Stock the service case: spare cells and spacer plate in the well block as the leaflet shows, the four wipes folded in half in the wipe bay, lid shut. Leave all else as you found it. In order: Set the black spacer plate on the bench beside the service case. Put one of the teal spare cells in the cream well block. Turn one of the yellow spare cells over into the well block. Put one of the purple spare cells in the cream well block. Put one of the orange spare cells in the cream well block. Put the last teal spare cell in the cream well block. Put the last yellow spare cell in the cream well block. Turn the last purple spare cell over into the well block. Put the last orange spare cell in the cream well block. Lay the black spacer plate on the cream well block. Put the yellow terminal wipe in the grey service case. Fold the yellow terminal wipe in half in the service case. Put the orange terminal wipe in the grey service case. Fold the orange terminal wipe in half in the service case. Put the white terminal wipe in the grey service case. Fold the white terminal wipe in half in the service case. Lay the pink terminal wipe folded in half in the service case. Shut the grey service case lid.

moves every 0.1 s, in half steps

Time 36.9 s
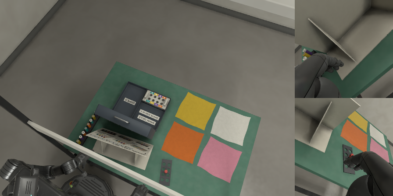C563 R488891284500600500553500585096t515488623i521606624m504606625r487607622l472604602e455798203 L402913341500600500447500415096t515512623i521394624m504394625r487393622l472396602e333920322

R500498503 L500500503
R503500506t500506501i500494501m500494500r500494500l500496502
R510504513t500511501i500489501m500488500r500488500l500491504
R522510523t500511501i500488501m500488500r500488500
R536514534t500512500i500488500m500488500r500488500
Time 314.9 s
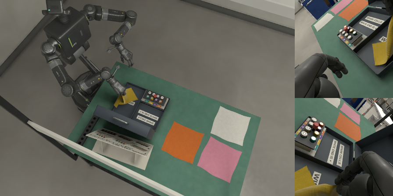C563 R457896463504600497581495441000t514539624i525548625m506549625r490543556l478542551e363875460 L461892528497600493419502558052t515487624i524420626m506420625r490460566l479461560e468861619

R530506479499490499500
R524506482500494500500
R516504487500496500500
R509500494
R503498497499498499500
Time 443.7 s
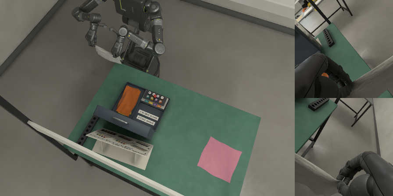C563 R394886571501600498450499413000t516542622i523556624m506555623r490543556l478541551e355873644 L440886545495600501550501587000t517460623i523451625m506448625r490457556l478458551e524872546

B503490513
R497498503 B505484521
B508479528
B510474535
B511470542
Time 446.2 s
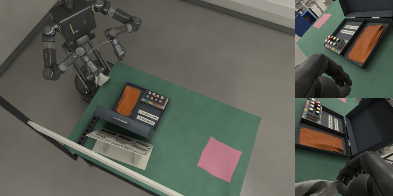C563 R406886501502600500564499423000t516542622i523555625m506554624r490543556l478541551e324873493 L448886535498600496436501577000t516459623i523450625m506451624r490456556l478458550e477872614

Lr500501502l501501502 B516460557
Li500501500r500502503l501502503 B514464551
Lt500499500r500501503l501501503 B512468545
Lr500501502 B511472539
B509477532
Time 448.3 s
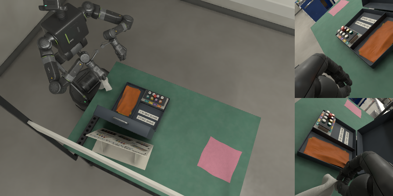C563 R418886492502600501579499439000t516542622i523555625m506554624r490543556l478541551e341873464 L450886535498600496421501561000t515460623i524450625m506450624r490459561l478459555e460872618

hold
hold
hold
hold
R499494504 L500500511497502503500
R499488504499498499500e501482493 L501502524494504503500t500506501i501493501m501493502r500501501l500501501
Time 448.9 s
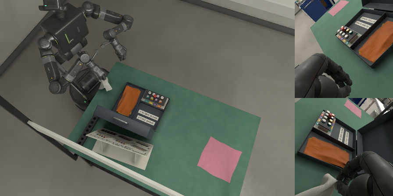C563 R418886492502600501579499439000t516542622i523555625m506554624r490543556l478541551e341873464 L450886536498600495421501561000t515460623i524450625m506450624r490458561l478459555e460872620

R500478508497498497500e503464486 L502508545490508507500t500518501i502480502m501480502r500501503l501502503
R497472511496498496500e503460486 L504512564486514511500t500525501i501474501m500477501r500502504
R498464516496496496500e507456487 L508516582480516514500t500521501i500481500m500477500l501501503
R500460517494496494500e510452487 L508516588479518515500i499487499r500500502l500500502
R501460518494496494500e513450490 L505516582481516515500t500505500r500500502
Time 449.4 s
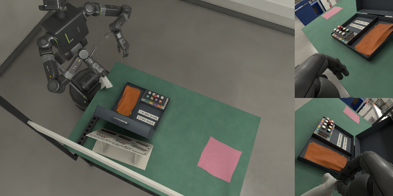C563 R418879495505600498581494441000t516542622i523555625m506554624r490543556l478541551e343862460 L452890551488598483428503569044t515484625i525425626m506424626r490461564l479461558e454871653

R504464518496494496500e514450494 L504512569484514513500i499496499r500499501l500500501
R511470523496494496500e521456499 L504508547489510508500
R518476527496494496500e531470506 L503504528491506506500
R525482531499492496500e538484513
R529484536499490496500 L500498503
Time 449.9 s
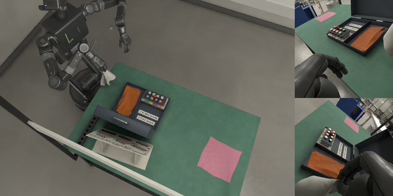C563 R422871503510599494584488447000t516542622i523555625m506554624r490543556l478541551e350852460 L452892565477594474435505576051t515486625i524420625m506420626r490460566l479461559e445859674

R531486537499490496500
R532486538499490496500
R529486538497490497500
R529486538499490496500
R527488533499492496500
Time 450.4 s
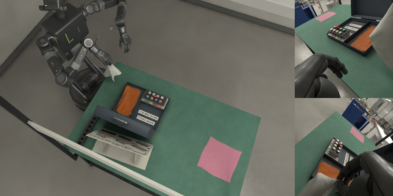C563 R431868512514599493588485455000t516542622i523555625m506554624r490543556l478541551e361851466 L452892565477594474435505576051t515486625i524420625m506420626r490460566l479461559e445859674

R521490527500494497500
R513492519500496497500
R507494510499496499500
R501498504
hold
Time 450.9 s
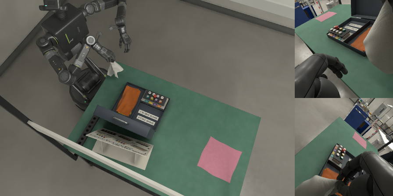C563 R436866518516598492590483459000t516542622i523555625m506554624r490543556l478541551e365850469 L452892565477594474435505576051t515486625i524420625m506420626r490460566l479461559e445859674

hold
hold
hold
hold
R497498497 L497498497
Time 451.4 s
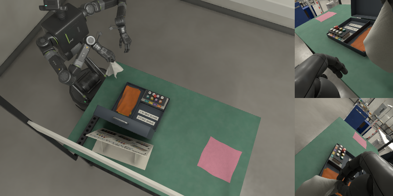C563 R436866518516598492590483459000t516542622i523555625m506554624r490543556l478541551e365850469 L452892565477594474435505576051t515486625i524420625m506420626r490460566l479461559e445859674

hold
hold
hold
hold
hold
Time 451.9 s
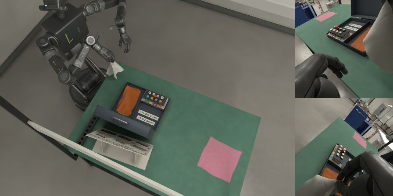C563 R436866518516598492590483459000t516542622i523555625m506554624r490543556l478541551e365850469 L452892564477594474435505576051t515486625i524420625m506420626r490460566l479461559e445860674

hold
hold
hold
hold
hold
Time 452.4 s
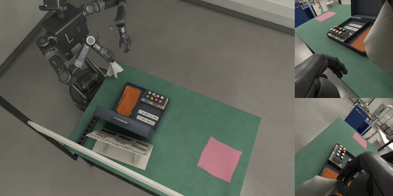C563 R436866518516598492590483459000t516542622i523555625m506554624r490543556l478541551e365850469 L452892564477594474435505576051t515486625i524420625m506420626r490460566l479461559e445860674

hold
hold
hold
hold
hold
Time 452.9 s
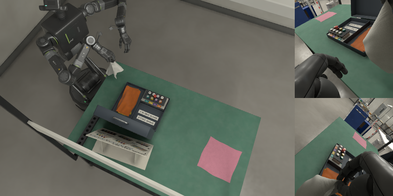C563 R436866518516598492590483459000t516542622i523555625m506554624r490543556l478541551e365850469 L452892564477594474435505576051t515486625i524420625m506420626r490460566l479461559e445860674

hold
hold
hold
hold
hold
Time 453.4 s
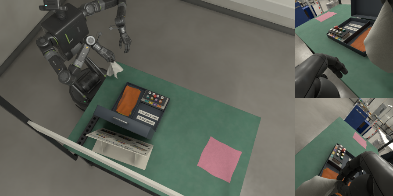C563 R436866518516598492590483459000t516542622i523555625m506554624r490543556l478541551e365850469 L452892564477594474435505576051t515486625i524420625m506420626r490460566l479461559e445860674

hold
hold
hold
hold
hold
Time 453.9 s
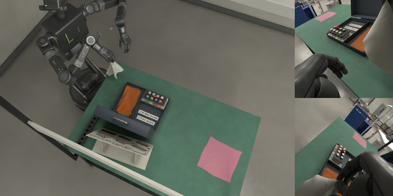C563 R436866518516598492590483459000t516542622i523555625m506554624r490543556l478541551e365850469 L452892564477594474435505576051t515486625i524420625m506420626r490460566l479461559e445860674

hold
hold
hold
hold
hold
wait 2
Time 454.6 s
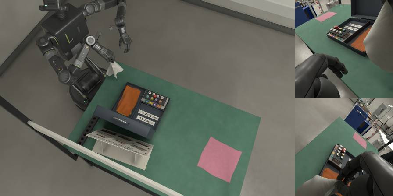C563 R436866518516598492590483459000t516542622i523555625m506554624r490543556l478541551e365850469 L452892564477594474435505576051t515486625i524420625m506420626r490460566l479461559e445860674

hold
hold
hold
hold
R497500497 L497500497
R494504494
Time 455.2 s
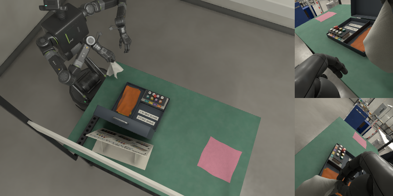C563 R436867518516598492590482459000t516542622i523555625m506554624r490543556l478541551e365850469 L452893564477594474435505576051t515486625i524420625m506420626r490460566l479461559e445860674

R493512490501500501500 L496500496
R493516487503500503500 L494500494501498499500
R492522486 L494500491
R492524483500500503500 L493500490501496499500
R490526482501500504500e480508491 L492502489501496499500
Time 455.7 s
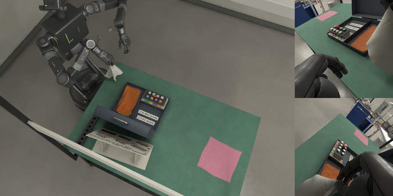C563 R434872514513599494590485459000t516542622i523555625m506554624r490543556l478541551e361853467 L451893562478594474433505574051t515486625i524420625m506420626r490460566l479461559e446863671

R490526482 L490504487503496497500
R489526480503500503500 L490504484504494499500
R487526479 L489506483504494499500
R489524474500500503500 L487506481503494497500
R488524473500500503500 L486506480503494497500
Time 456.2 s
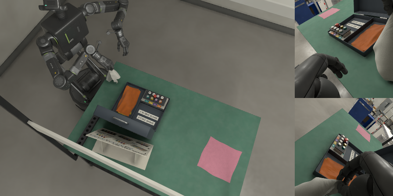C563 R431880508510599495591489459000t516542622i523555625m506554624r490543556l478541551e354857464 L449895558481595476429504571051t515486625i524420625m506420626r490460566l479461559e448869665

R485522473503500503500 L487506479506492497500
R485522473503500503500 L486506477506492497500
R486524472 L485506476504492496500
R486524472500500503500 L483508477504492496500
R486524472 L485508476506492497500
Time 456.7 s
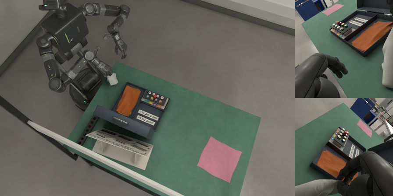C563 R428887501507600496591492459000t516542622i523555625m506554624r490543556l478541551e346860461 L446898552486597479424503565051t515486625i524420625m506420626r490460566l479461559e451877653

R486524472501500501500 L485508476506492497500
R486524472501500501500 L485508476506492497500
R486524474501500501500 L485508476506490497500
R486526474500500503500 L486508477503490497500
R486526474 L485508479503492497500
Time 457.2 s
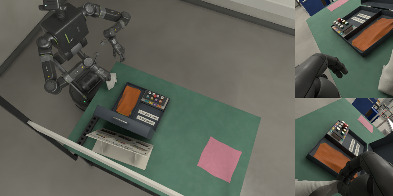C563 R424895493505600497591494459000t516542622i523555625m506554624r490543556l478541551e337863459 L442901545490598482419502559051t515486625i524420625m506420626r490460566l479461559e452883639

R488526476501500501500e473500493 L485508479506492497500
R486526474 L485508476506492497500
R486526474501500501500 L486508477504492496500
R488526476 L486508477504492496500
R488526476501500501500 L486508477506492497500
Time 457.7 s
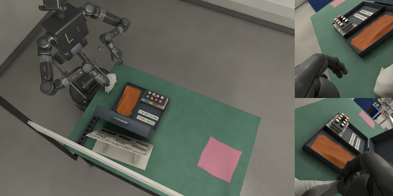C563 R421902486504600498591496459000t516542622i523555625m506554624r490543556l478541551e329865457 L439903539494599487415502552051t515486625i524420625m506420626r490460566l479461559e451887626

R487526479 L487506479504492499500
R489526480 L486506480503492497500
R492526483501500501500 L487508481503492497500
R492526483 L489506483504494499500
R492526486 L489504486504494499500
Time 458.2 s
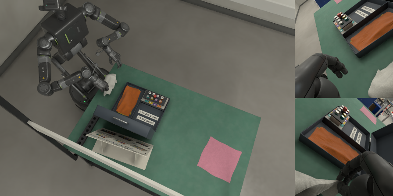C563 R419910480503600500591497459000t516542622i523555625m506554624r490543556l478541551e323867457 L436906534496599490411501546051t515486625i524420625m506420626r490460566l479461559e449890615

R492524486 L490504487503494497500
R492526486 L493504490503496497500e499496479
R492524486501500501500 L493502493501496499500
R493524487 L494502494501496499500
R493522487 L494502494
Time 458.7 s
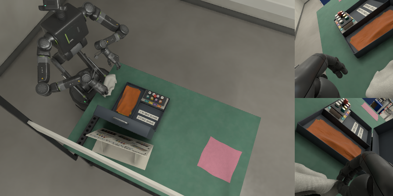C563 R417918476502600501591498459000t516542622i523555625m506554624r490543556l478541551e319868457 L434907531498600492409502542051t515486625i524420625m506420626r490460566l479461559e448890609

R493518490 L497500494
R496512493 L497500497500498500500
R497506497
hold
R499498501
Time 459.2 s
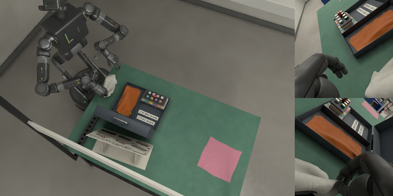C563 R416920474502600500591498459000t516542622i523555625m506554624r490543556l478541551e317869458 L434907530498600493409502541051t515486625i524420625m506420626r490460566l479461559e447890608

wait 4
R501498504 L500498503
R503496506 L501498504
hold
hold
R500498503
hold
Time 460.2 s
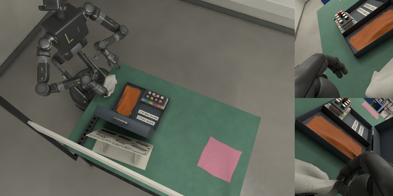C563 R416920475502600500591498459000t516542622i523555625m506554624r490543556l478541551e318869458 L434907530498600493409502542051t515486625i524420625m506420626r490460566l479461559e447890608

hold
L496502501499498496500
L487504501497498494500
L477510500494496489500
L467516498493494484500e490506482
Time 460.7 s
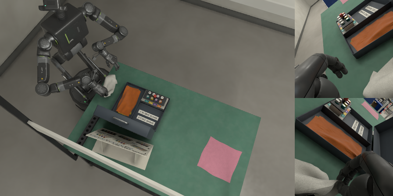C563 R416920475502600500591498459000t516542622i523555625m506554624r490543556l478541551e318869458 L431910530505599490408509539051t515486625i524420625m506420626r490460566l479461559e446892607

L460518497492494483500e522460465
L458516494489494483500e550400440
L460518497489492483500e548362409
L462524501490490482500e517344377
L463526502492490480500e474350360
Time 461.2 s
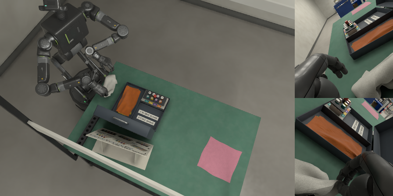C563 R416920475502600500591498459000t516542622i523555625m506554624r490543556l478541551e318870458 L421916528524595481409529531051t515486625i524420625m506420626r490460566l479461559e453865586

L466522500492490480500e440384368
L469518500493490482500e425422389
L476512501494492486500e433458423
L486506503496496493500e459476459
L493502504499498499500e479490481
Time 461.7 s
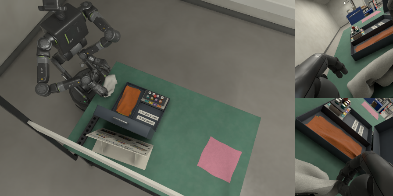C563 R416920475502600500591498459000t516542622i523555625m506554624r490543556l478541551e318869458 L415919527538590477412542523051t515486625i524420625m506420626r490460566l479461559e438846561

L497500503
L499500501500500500500
hold
hold
R499496499
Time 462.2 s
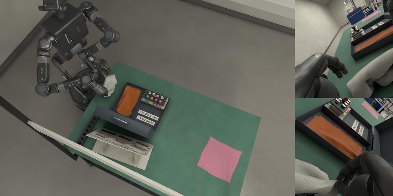C563 R416920475502600500591498459000t516542622i523555625m506554624r490543556l478541551e318869458 L415920527538590477412543523051t515486625i524420625m506420626r490460566l479461559e437846560

R500496497 L501496501
R499494493 L503496500500500503500e508506509
R497490489 L501496499501502504500e513510513
R499488484 L504496499e517508514
R497488483 L506496497501502504500e513504513
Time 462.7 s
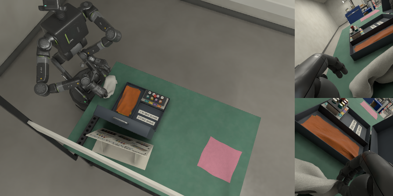C563 R416919471502600500591498459000t516542622i523555625m506554624r490543556l478541551e317868457 L415919526535591478412540524051t515486625i524420625m506420626r490460566l479461559e439847563

R496488482499500499500 L504496496503504506500e514502514
R496488479 L506494494503504506500e517502517
R496488479 L506494494501504507500e518504519
R496486479 L509494494501504507500e517506520
R497486480497500500500 L509494494503504506500e515506519
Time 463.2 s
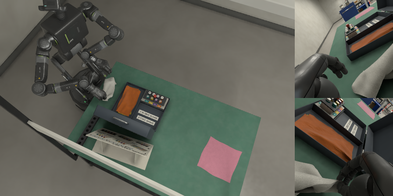C563 R415916465503600500591497459000t516542622i523555625m506554624r490543556l478541551e314866456 L417918524529593479410534528051t515486625i524420625m506420626r490460566l479461559e444848568

R497486483 L509494494503504506500e514502517
R496486484497500500500 L507494496501504507500e513498516
R497482486 L506494494501504507500
R499478487497502500500 L507494493503502506500
R500476489 L509494494503502506500
